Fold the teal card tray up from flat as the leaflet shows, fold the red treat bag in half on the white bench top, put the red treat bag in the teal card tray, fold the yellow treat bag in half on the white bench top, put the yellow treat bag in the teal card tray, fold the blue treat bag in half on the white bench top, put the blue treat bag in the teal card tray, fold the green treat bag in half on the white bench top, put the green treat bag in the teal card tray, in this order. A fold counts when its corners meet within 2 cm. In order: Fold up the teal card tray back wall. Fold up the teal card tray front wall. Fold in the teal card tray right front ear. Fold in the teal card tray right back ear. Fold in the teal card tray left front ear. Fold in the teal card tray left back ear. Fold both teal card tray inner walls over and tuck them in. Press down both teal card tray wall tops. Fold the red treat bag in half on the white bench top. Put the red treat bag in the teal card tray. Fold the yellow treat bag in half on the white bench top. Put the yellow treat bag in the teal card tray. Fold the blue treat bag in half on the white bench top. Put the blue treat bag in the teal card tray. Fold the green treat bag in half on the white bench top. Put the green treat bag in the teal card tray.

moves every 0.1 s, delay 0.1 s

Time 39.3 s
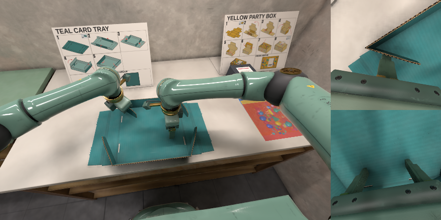C552 R503626324500600500488500599089e573559313 L453623343498598520578514439000e400566285 E492553

L500478501
L497459498500499500512
L495461494497494499500
R501504500 L493474490494488498526
R500485500 L490482485492484498500
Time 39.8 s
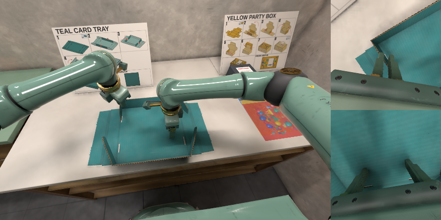C552 R503626324500600500488500599089e574559313 L452608341498599516584511447026e397557286 E492553

R500464501500501500500 L489484481492483497513
R500460500501506500500 L488486477492483497500
R502470499500511500481 L487490475492483497518
R504479501500514500500 L485495476493483497500
R506484501500517500500 L484500476495483497523
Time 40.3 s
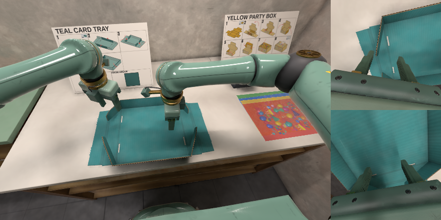C552 R504610324500600501503499600070e576547315 L445602329500600502597500475057e389549282 E492553

R508486501500518500500 L482505475497482497500
R510487501500518500500 L481510474498481497520
R512488501500517500500 L483515478499482497500
R513489501500517500500 L486521485499485497500
R513491501500518499500 L490534492499491498500
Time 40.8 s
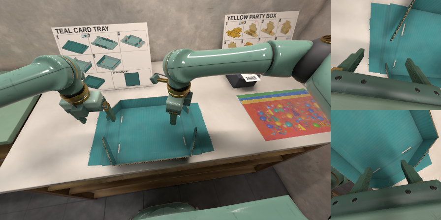C552 R510603324500600501536499593070e581539314 L436609317506600501599494509100e378551270 E492553

R513493501499518499500 L494543497500497500500
R513494502499517500500 L497530499
R513496501500517500505 L499510500
R513498500500518501500
R513500501500518501510
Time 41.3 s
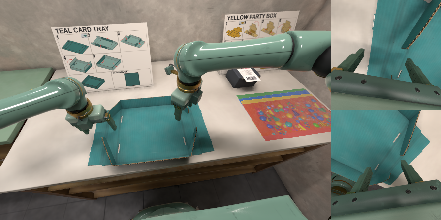C552 R517601325500600500566500575075e588535312 L434621316506600501599494511100e378558267 E492553

R514501502499517501500
R515502501499517501506
R515502501499517501500
R515502501499517501505
R515503501500517501500
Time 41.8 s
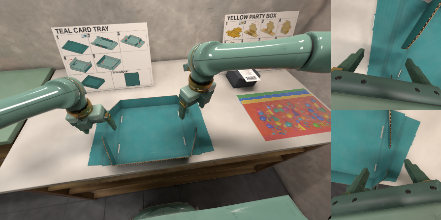C552 R525602326498600498587503549091e595535308 L434621316506600501599494511100e378558267 E492553

R514504501500518501505
R512505501499518501500
R510506501499517501504
R509510501500515501500
R508516500500513501500
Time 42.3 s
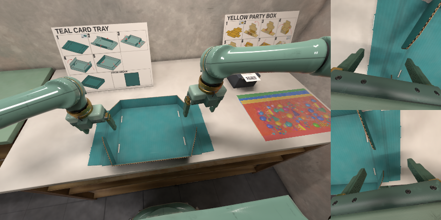C552 R532605327495600499598505518100e601536305 L434621316506600501599494511100e378558267 E492553

R506531499
R504541500500502500500
R502528500
R501509499
hold
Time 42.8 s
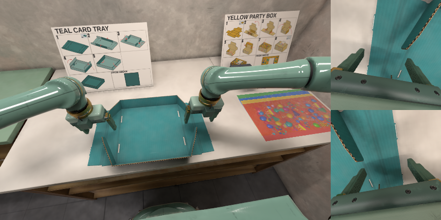C552 R533619327494600499599506511100e602543304 L434621316506600501599494511100e378558267 E492553

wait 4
R500499499 L500500499
hold
L500499499
hold
hold
R497507499 L502505500
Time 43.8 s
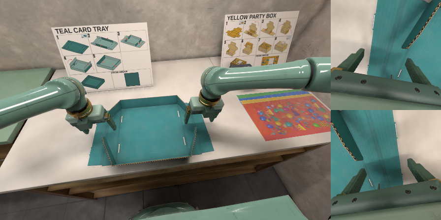C552 R533619327494600499599506511100e602543304 L434621316506600501599494511100e378558267 E492553

R496514498 L504511500
R497514498 L504512499
R498511499 L502509499
R499507499 L501507500
R500505499 L501505500
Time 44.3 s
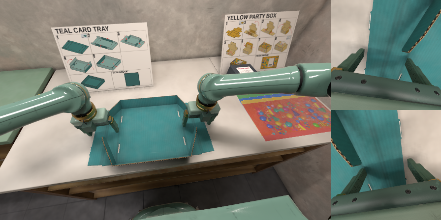C552 R532625326494600499599506511100e600547305 L435626316506600501599494511100e380561268 E492553

hold
L500500499
hold
hold
R500501500 L500501500
hold
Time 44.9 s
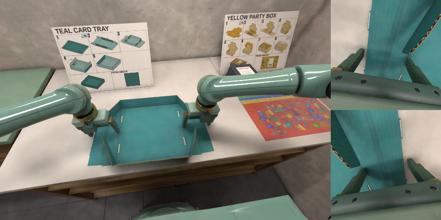C552 R532626327494600499599506511100e600548305 L435627316506600501599494511100e380561268 E492553

R500501499 L500501500
hold
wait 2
L500500499
L500501499
hold
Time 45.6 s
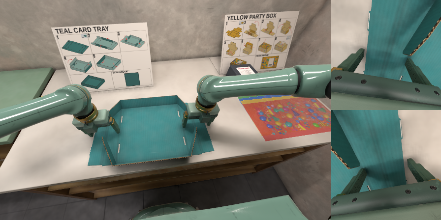C552 R532626327495600499599505511100e600548305 L435628316506600501599494511100e380561268 E492553

hold
R496500499 L503500500
R493499499 L507500501
R492499499 L508500501
R493499499 L507500501
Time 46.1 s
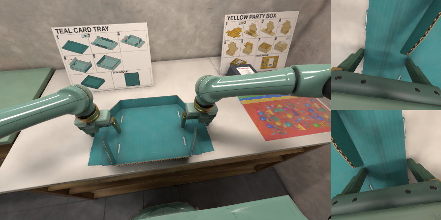C552 R530626326495600499599505511101e598548306 L437628317505600501599495511101e381562269 E492553

L507500500
hold
hold
R494496498 L507497500
R493494498 L507494500
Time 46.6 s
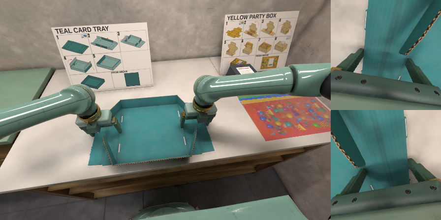C552 R530626326496600499599504511102e597547307 L437628317504600501599496511102e382562270 E492553

R493491498 L508491499
R492489498 L509489499
R490486498 L511487500
R488484498 L513485500
R486486498 L515486500
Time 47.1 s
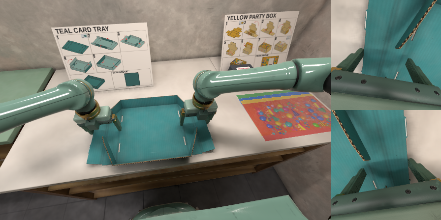C552 R529620326497600499599503511102e597544308 L439622317503600501599497512102e382558271 E492553

R485489498 L516489500
R485492498 L516493500
R486495498 L515496500
R488497498 L513498500
R490499499 L511499500
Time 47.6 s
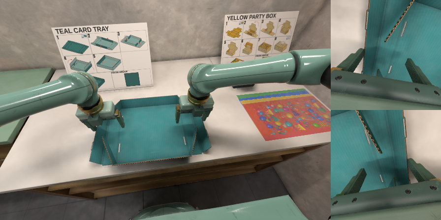C552 R523615326497600499599503511101e593541310 L443617318503600501599497511102e384556275 E492553

R493501499
hold
hold
R504507500 L497507498
R511511501 L490511498
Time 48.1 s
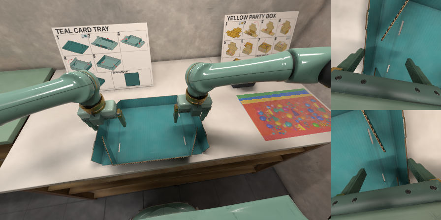C552 R524615326497600499599503511101e593541310 L443617318503600501599497511101e384556275 E492553

R513514501 L488514498
R512514501 L489514498
R511510501 L491509498
R510503500 L491502498
R514493500 L487493497
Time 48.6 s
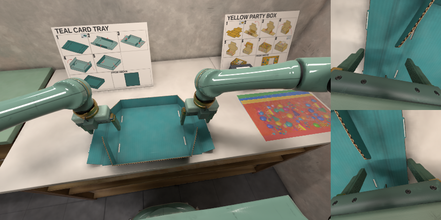C552 R530620326495600499599505511100e599544306 L437622316506600501599494511100e380558269 E492553

R518487501500500500460 L482487497500500500460
R524489503500500497460 L475490497500500503460
R529496503500500494460 L471497496499500505460
R528502503501500495460 L473502497499500504460
R521505502500500498460 L479504498500500502460
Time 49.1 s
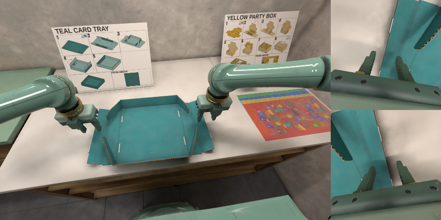C552 R544617328500600500599500511022e607541301 L424619315501600500599499511020e374555263 E492553

R512504500500500499478 L489503498500500501480
hold
R500499500500500500500
hold
R500501500 L500502500
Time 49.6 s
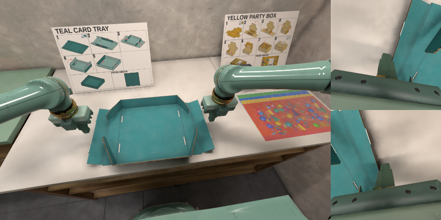C552 R547618328501600499599500511000e609542299 L421620315500600500599500511000e373555261 E492553

R499511499 L500511500
R499519499 L501519499
R498517499 L503516500
R496510499 L505509500
R494501499 L506501500
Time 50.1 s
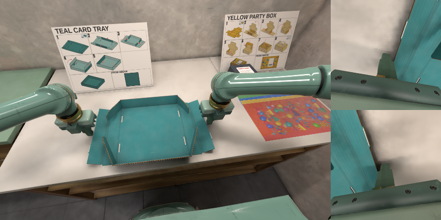C552 R545625328501600499599499511000e607546300 L422627315500600500599500511000e375558262 E492553

R492494499 L508495501
R490487499 L509487501
R489481498 L510481500
R488482498 L512482500
R487485499 L513485501
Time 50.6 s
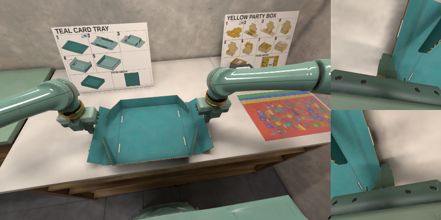C552 R540618328501600500599499511000e605542303 L427620315500600500599500511000e376556265 E492553

R484486498 L516486502
R481484498500500501515 L519484502500500499515
R482484497 L518484501
R485485498500500500532 L515486501500500500520
R488489498 L512489500
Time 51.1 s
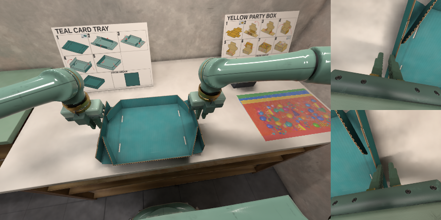C552 R532610327501600500599499512034e599538307 L435612316500600500599500511034e379552271 E492553

R490492498500500501516 L511492500500500499516
R489494498 L512494501
R488497498 L513497501
R485501498 L515500501
R482503498 L518503501
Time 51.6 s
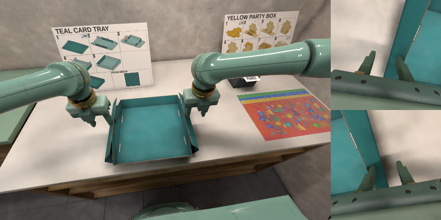C552 R526608326501600500599499512050e594536309 L441610317500600500599500511050e383551275 E492553

R483507498 L517507501
R485509498 L515511501
R487511498 L515516501
R488511498 L514520501499500500494
R493507499 L509519500
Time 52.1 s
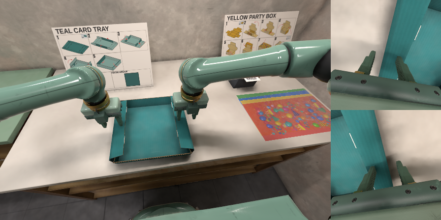C552 R518612325500600500599500511050e587539312 L450615318501600500599499512044e388555280 E492553

R498504500 L504517499
R500504500 L501512499
R500506500500500499495 L500508499499500501505e502508499
R499512500 L499504499
R499517500500500499496 L498499499
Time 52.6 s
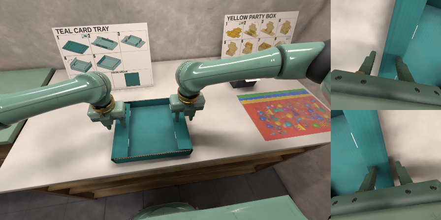C552 R517614325500600500599500511045e585540313 L451618318501600500599499512048e390558280 E492553

R500514500 L498494499
R500509500 L499494499
L500504499
R500506500 L502513500500500500497
R499508499 L503516500
